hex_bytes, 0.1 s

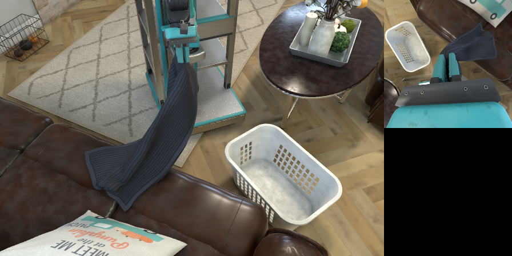R -44 636 863, 7 84 -54, -94 -13 -32, 9. Camera 1627, -2 76 65, 100 2 0

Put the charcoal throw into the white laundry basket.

8586D47F984F81A78AF0E
